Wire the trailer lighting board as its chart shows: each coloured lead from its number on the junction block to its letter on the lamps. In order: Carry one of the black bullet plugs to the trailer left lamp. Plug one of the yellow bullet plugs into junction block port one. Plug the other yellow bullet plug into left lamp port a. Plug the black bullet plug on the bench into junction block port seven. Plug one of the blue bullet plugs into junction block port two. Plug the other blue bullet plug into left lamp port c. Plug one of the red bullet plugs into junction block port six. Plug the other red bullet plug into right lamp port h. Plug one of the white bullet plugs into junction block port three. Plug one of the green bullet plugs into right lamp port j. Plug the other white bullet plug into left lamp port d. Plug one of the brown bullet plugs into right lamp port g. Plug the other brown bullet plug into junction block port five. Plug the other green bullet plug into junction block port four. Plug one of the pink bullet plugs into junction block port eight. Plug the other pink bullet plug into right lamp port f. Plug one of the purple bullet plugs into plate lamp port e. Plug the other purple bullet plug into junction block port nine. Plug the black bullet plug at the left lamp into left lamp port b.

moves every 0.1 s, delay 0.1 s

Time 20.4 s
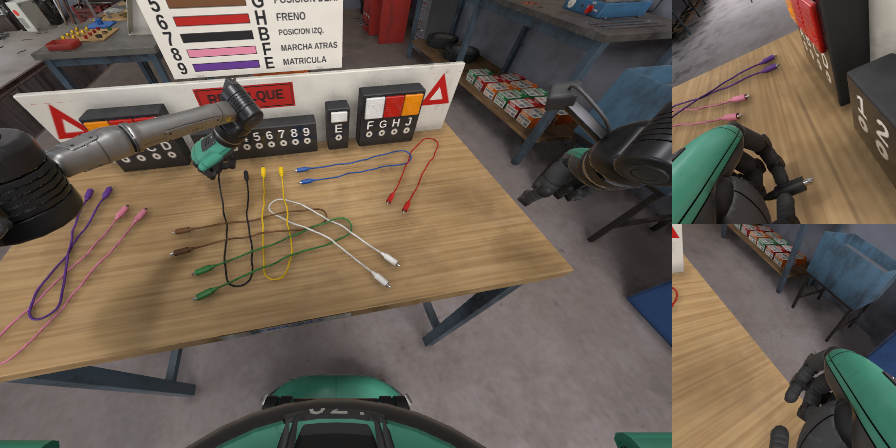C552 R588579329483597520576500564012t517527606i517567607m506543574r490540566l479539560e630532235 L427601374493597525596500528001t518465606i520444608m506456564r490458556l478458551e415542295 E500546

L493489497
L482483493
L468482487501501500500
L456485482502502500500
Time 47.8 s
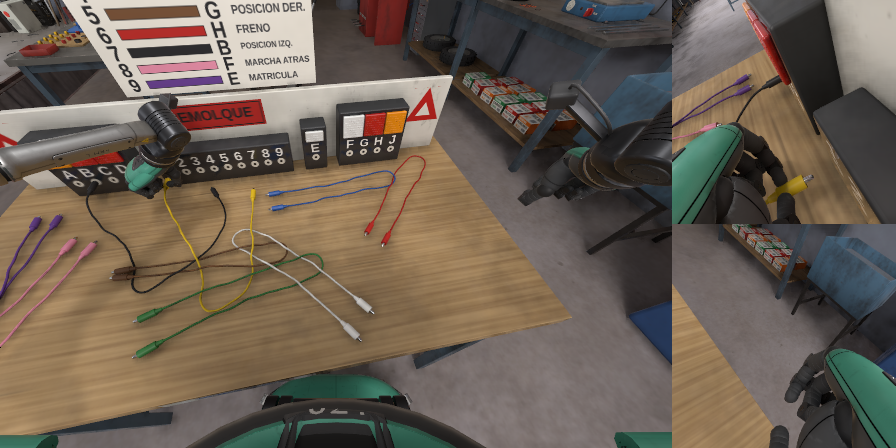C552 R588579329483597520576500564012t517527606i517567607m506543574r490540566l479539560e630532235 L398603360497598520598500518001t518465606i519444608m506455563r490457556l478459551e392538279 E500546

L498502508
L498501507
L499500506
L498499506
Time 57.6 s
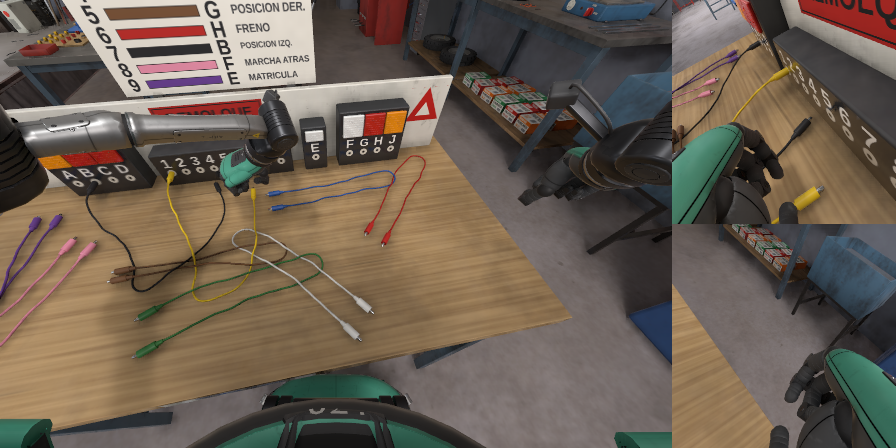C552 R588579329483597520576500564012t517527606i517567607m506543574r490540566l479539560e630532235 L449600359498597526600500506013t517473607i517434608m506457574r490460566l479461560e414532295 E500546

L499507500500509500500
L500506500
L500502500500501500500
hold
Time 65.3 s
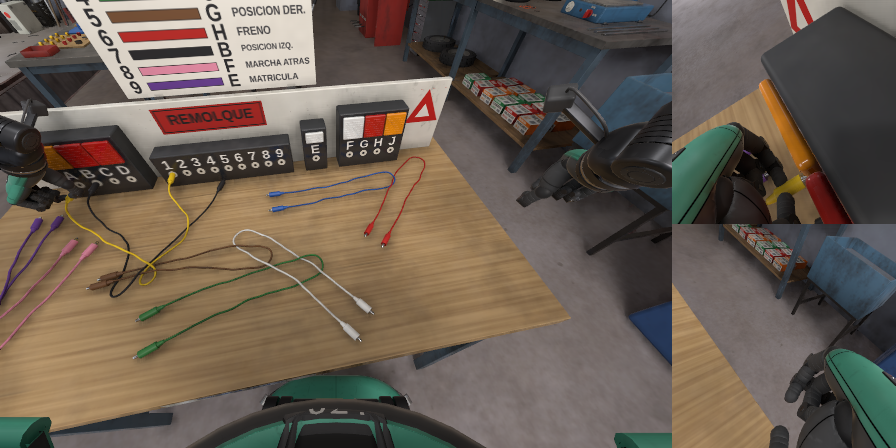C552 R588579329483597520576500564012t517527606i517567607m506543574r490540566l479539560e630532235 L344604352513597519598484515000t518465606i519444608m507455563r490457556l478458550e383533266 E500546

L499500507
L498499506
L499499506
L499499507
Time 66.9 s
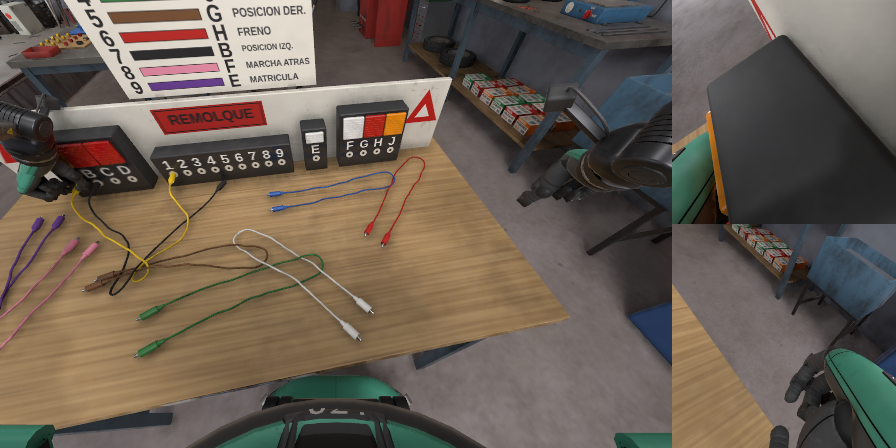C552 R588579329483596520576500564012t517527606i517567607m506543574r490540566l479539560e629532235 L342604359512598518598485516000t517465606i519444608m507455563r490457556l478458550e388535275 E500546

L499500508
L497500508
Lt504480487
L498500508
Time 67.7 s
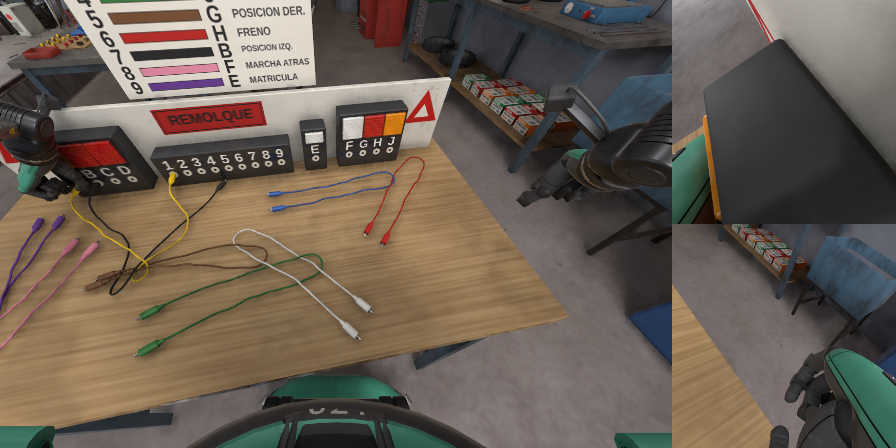C552 R588579329483596520576500564012t517527606i517567607m506543574r490540566l479539560e629532236 L342604360512598518598485516000t514465606i519444608m507455563r490457556l478458550e389536276 E500546

L500500508
hold
hold
L501500504
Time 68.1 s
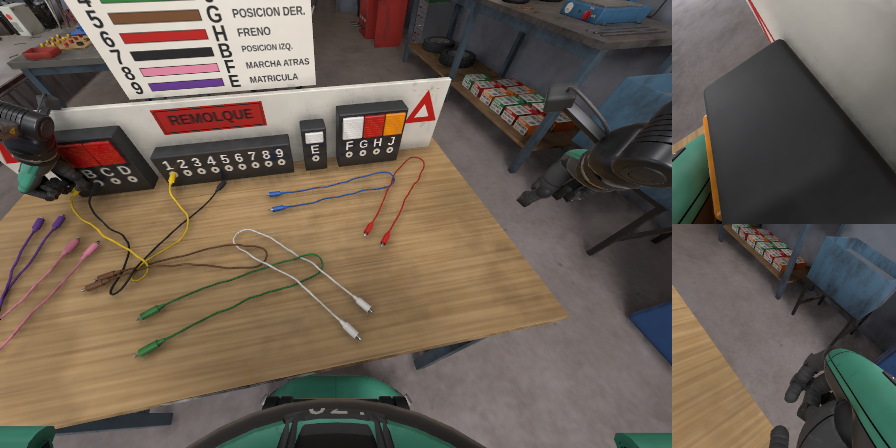C552 R588579329483596520576500564012t517527606i517567607m506543574r490540566l479539560e629532236 L342604360512598518598485516000t514465606i519444608m507455563r490457556l478458550e389536276 E500546

L501500500t504485492i503515490
L501500500t501495497i501506497
Lt499501500i500499500
Lt500502500
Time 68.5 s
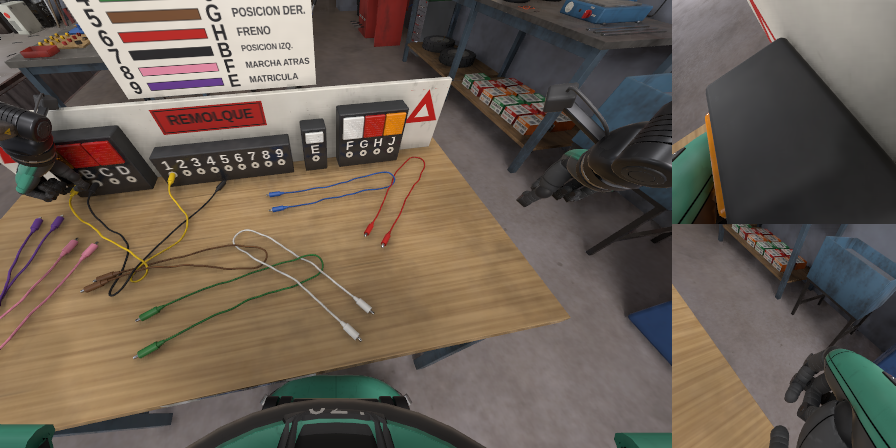C552 R588579329483597520576500564012t517527606i517567607m506543574r490540566l479539560e630532235 L342604358512597519598485516001t514465606i519443608m507455563r490457556l478458550e387535273 E500546

Lt500503500i500499499
Lt500503500i500498499
L501500500t500504500i500496499
Lt500504500i499496500
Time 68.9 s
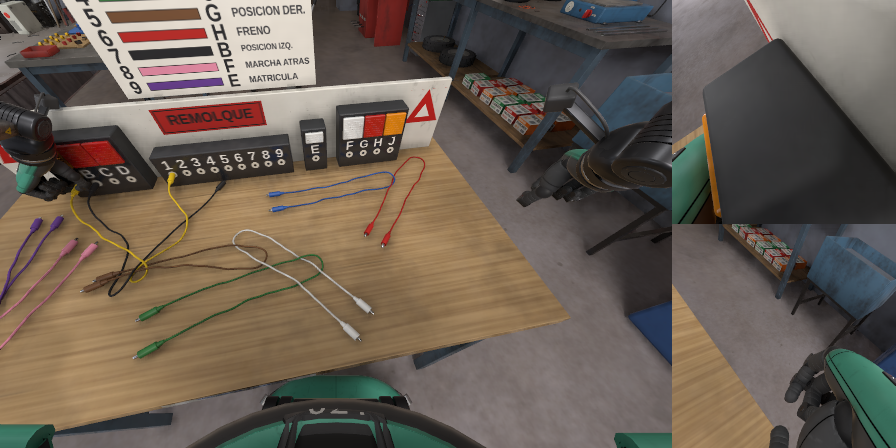C552 R588579329483597520576500564012t517527606i517567607m506543574r490540566l479539560e630532235 L342604359513597519598484515006t514469605i518440608m507455563r490457556l478458550e388535273 E500546

Lt500504500i499498500
L500499499
L500496498i500501500
L499490495
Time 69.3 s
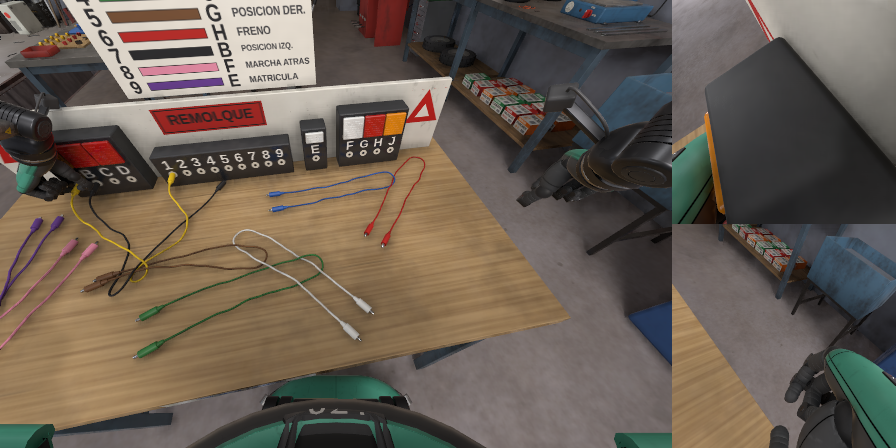C552 R588579329483597520576500564012t517527606i517567607m506543574r490540566l479539560e630532235 L343604358513597518598484515011t514472605i518438608m507455563r490457556l478458550e387535273 E500546

L500485492t501498500i500499500m500501503r500501502l500501501
L506481489500501500500t502497500m500501507r500504503l501502505
L517480487500503501500t502501501i499495500m500502507r500501505l500502504
L536482487501507502500t502502501m500501507r500501504l501502506
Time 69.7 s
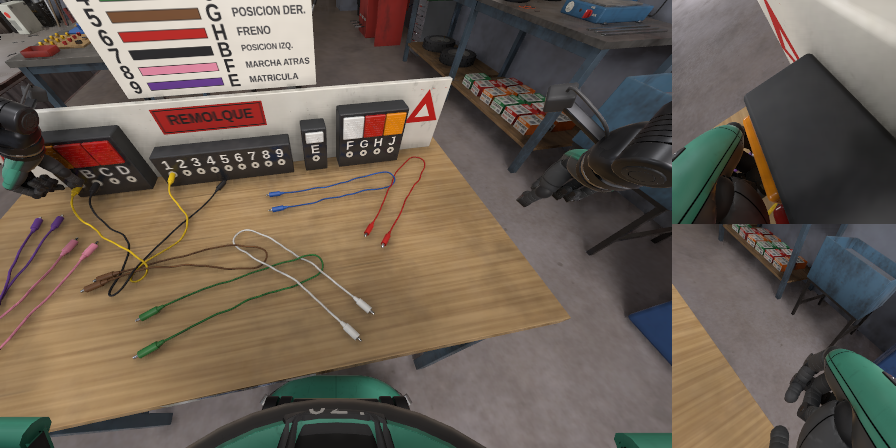C552 R588579329483597520576500564012t517527606i517567607m506543574r490540566l479539560e630532235 L345597354512598518598485514009t516470606i518437608m507456569r490460559l478460554e383531266 E500546

L554487490502511503500m500500505r500500506
L566493495503514504500r500501505l501501504
L568497499503514504500r500500504e495496489
L569502502503514504500m500500501r500500502
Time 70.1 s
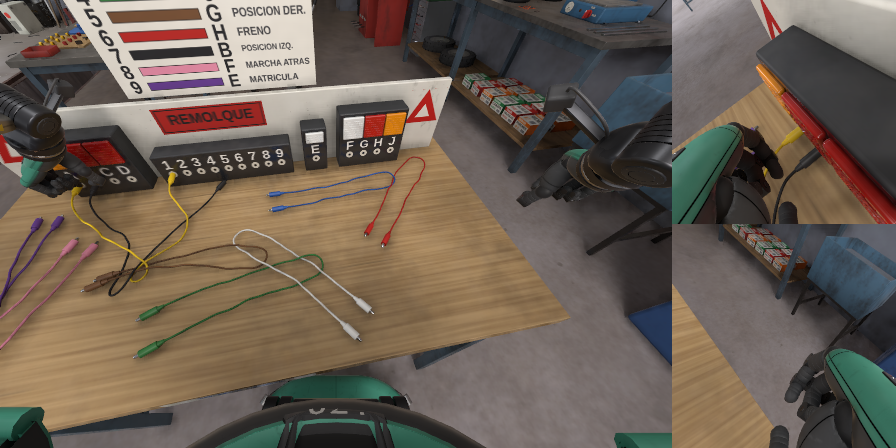C552 R588579329483597520576500564012t517527606i517567607m506543574r490540566l479539560e630532235 L368593352509597520600491497013t517472606i517433608m507457573r490460565l479461559e378530257 E500546

L568505504503514503500
L568508505502513503500
L567510505502513503500
L567513506503512502500e513498525
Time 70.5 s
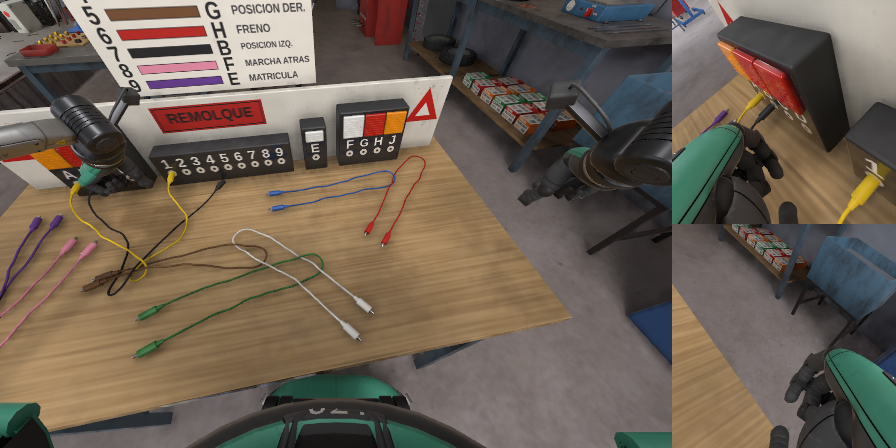C552 R588579329483597520576500564012t517527606i517567607m506543574r490540566l479539560e630532235 L392595353508597522598496481013t517472606i517433608m507457574r490460566l479461559e379529259 E500546

L564515506503510502500
L553515506503507501500
L540516505501504500500
L523514503501502500500
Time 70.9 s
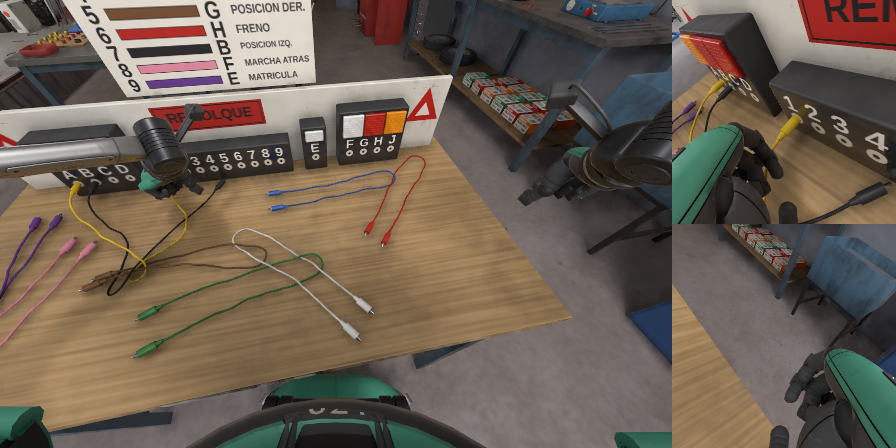C552 R588579329483597520576500564012t517527606i517567607m506543574r490540566l479539560e629532235 L417601355508597525595500469013t517472606i517433608m507457574r490460566l479461559e386529272 E500546

L512511501500501500500
L504506500
L502502500
L500500500
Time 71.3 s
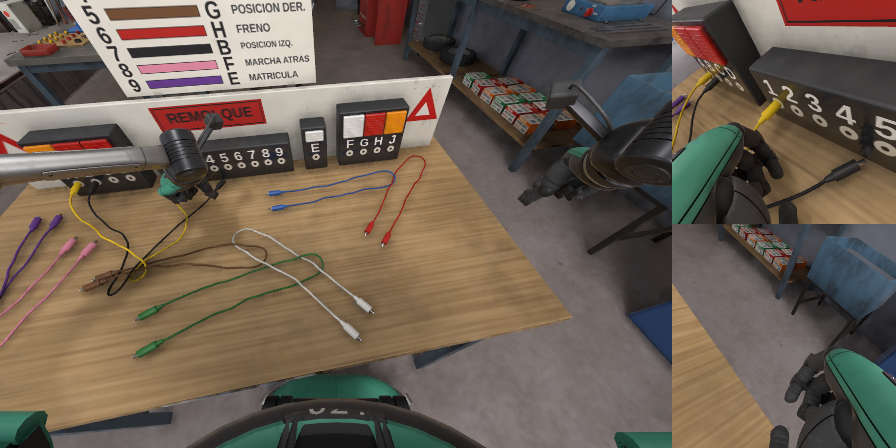C552 R588579329483597520576500564012t517527606i517567607m506543574r490540566l479539560e630532235 L420605356508597524595500468013t517472606i517433608m507457574r490460566l479461559e388530274 E500546

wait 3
L498510500t500497500i500503500
L497520500t500498499i500502499
L498522500t501492497i501507497m500500498r500500498l500499499
L499516501t500499500i500501500m499500500r500500501l500500501
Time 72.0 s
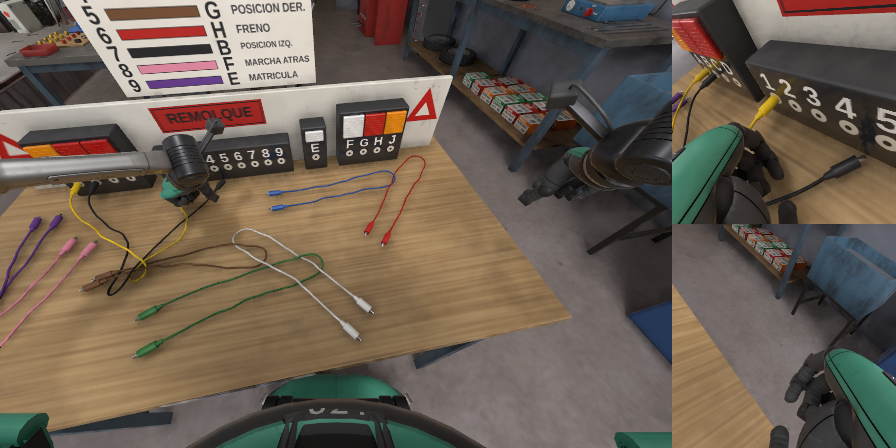C552 R588579329483597520576500564012t517527606i517567607m506543574r490540566l479539560e630532235 L419610356508597524595500468010t517470606i518435607m507457574r490460566l479461559e389532275 E500546

L500509500t501496498i501505498m500500499r500500499l500500499
L500506500t500503502i500499502m500500501r500500501l500500501
L500502500t501500500i500502500
L500501500t500502502i500498502
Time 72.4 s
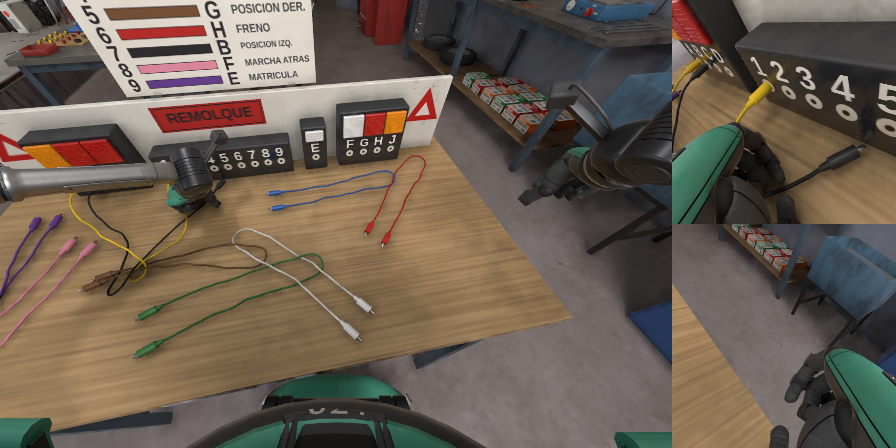C552 R588579329483597520576500564012t517527606i517567607m506543574r490540566l479539560e630532235 L419613356508597525595500468005t518467605i518439607m506457573r490460565l479461559e389534276 E500546

hold
Li499498501
Lt499503502
Lt500497501i500504500
hold
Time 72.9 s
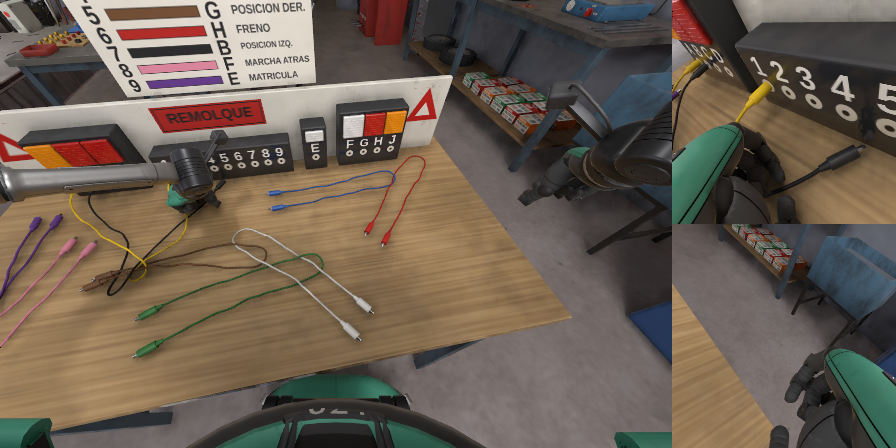C552 R588579329483597520576500564012t517527606i517567607m506543574r490540566l479539560e630532235 L419613356508597525595500468005t518467606i518438607m506457574r490460566l479461560e389534276 E500546

L500501500i501505500
L499501500t500497500i501505500
Li500505500
Li500505500
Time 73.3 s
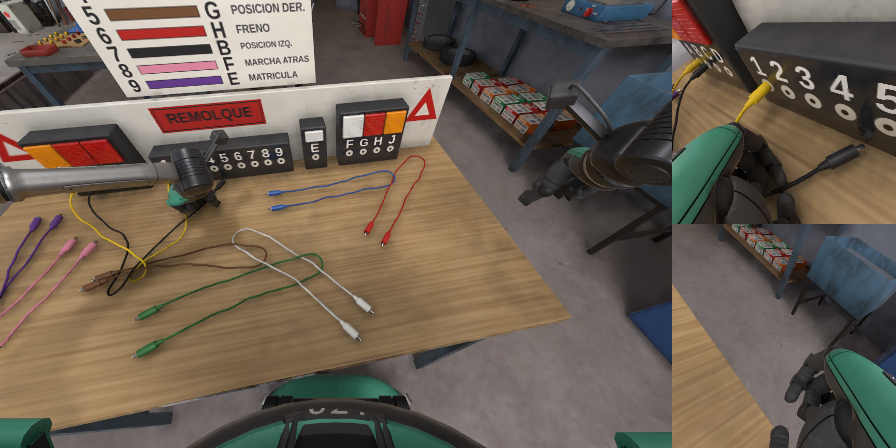C552 R588579329483597520576500564012t517527606i517567607m506543574r490540566l479539560e629532235 L420613356509597525595500468000t518465606i519443608m506457574r490460566l479461560e389534276 E500546

Lt499498500i500505500
Lt500498501i501504500
L500500500t500497500i501504499
L500499500t500496500i501505498
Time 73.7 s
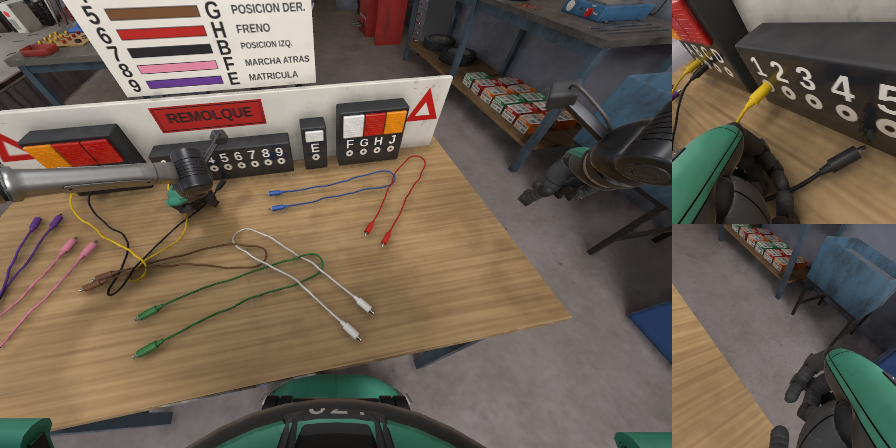C552 R588579329483597520576500564012t517527606i517567607m506543574r490540566l479539560e630532235 L419613356508597525595500468000t518462606i519448608m506457574r490460566l479461560e389534276 E500546

L500496500t499496500i500505498
L500492500t500497498i501504497
L500489500t501490494i502510493m500500498r500500498l500500498
L500487500t502485490i504515489m500500497r500500497l501500497
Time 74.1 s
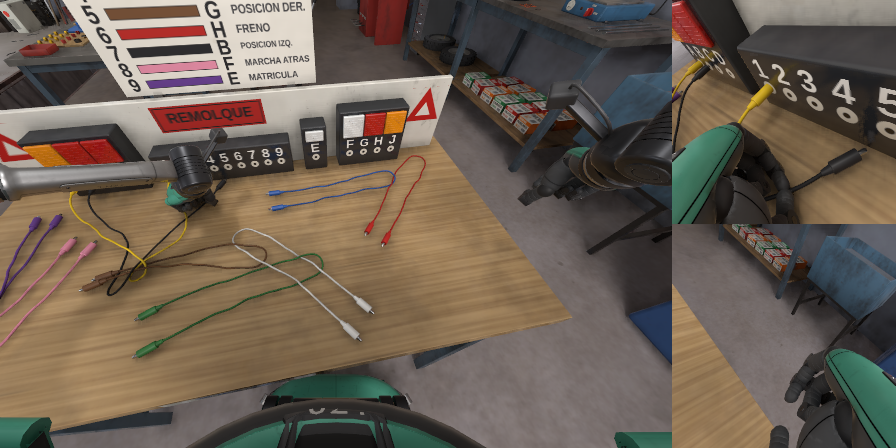C552 R588579329483597520576500564012t517527606i517567607m506543574r490540566l479539560e630532235 L419611356508597525595500468000t518462607i519448609m506457574r490460566l479461560e389533275 E500546

L500490500t502483489i503517487m500500497
L500494500t502483489m500500497r500500497l501499497
Lm500500497r500500497
Lt502482488i504517487m500500497l500500498
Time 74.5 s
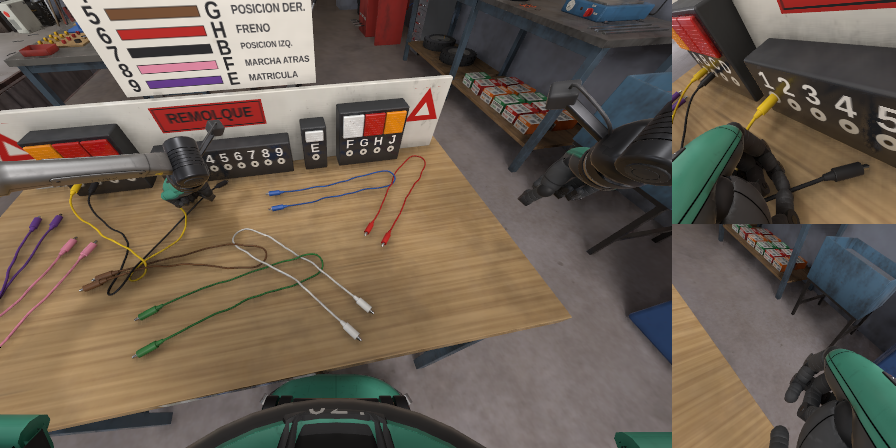C552 R588579329483597520576500564012t517527606i517567607m506543574r490540566l479539560e630532235 L419608356508597525595500468000t518461606i519449608m507457570r490460563l479461556e388532274 E500546

Lm500500497r500500497l500500498
L501500499t502481487i504518486m500500497l500500498
L506502493m500500497r500499497l500499498
L512504486t503480486i505518485m500500497l500499498
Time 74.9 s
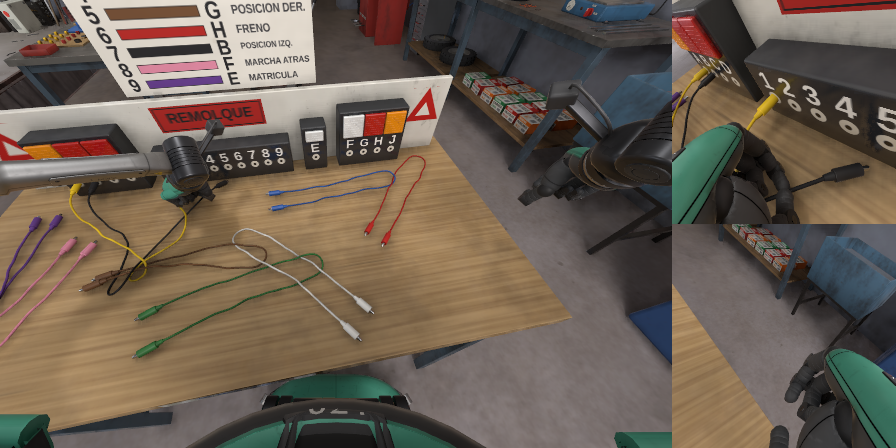C552 R588579329483597520576500564012t517527606i517567607m506543574r490540566l479539560e630532235 L420608356508597525595500468000t518461606i519449608m507457567r490460559l479460554e388532274 E500546

L519507476i505519485m500499498
L524508470m500499498r499499499
L524508472t503479485i505519484m500499499l500499499e502502502
L519506478t503478484i505520483m500499499e503501503
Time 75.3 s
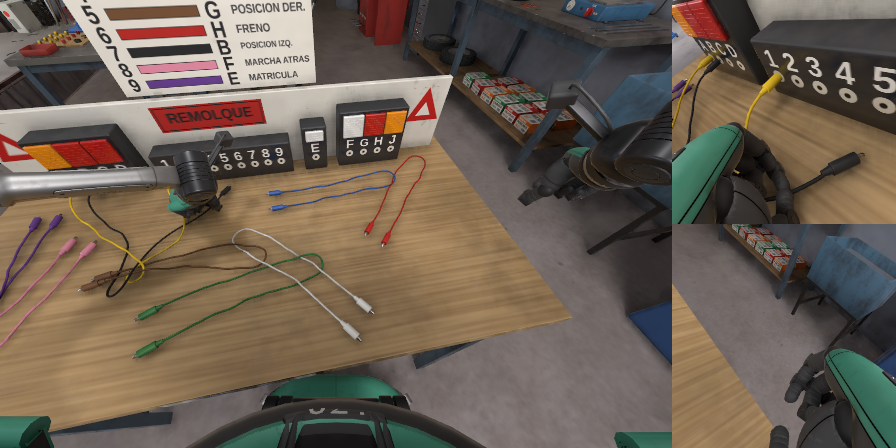C552 R588579329483597520576500564012t517527606i517567607m506543574r490540566l479539560e630532235 L426610348508597525595500468000t518461607i519449608m507456564r490459557l478459552e388533274 E500546

L513504486r500499499e502499503
L508504490
Lr500498499
L501499499
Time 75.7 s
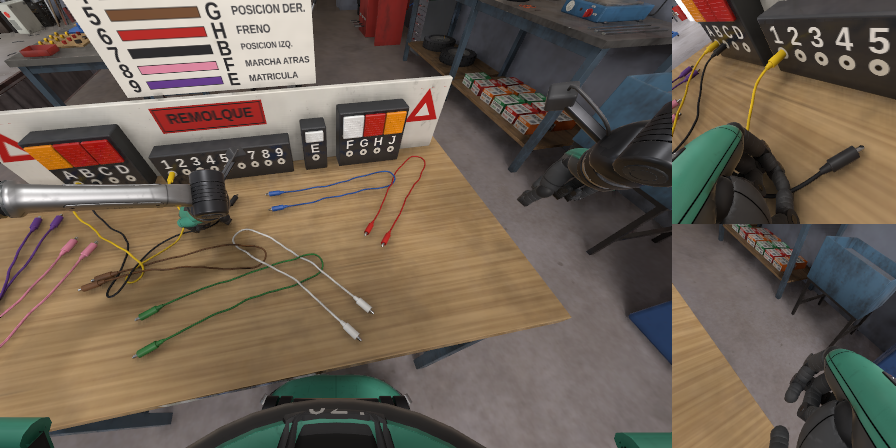C552 R588579329483597520576500564012t517527606i517567607m506543574r490540566l479539560e630532235 L432613340508597524595500468000t518461607i519449608m507455563r490458556l478458551e389533275 E500546

hold
hold
hold
Lt502481486i504517485m500500501r500501501
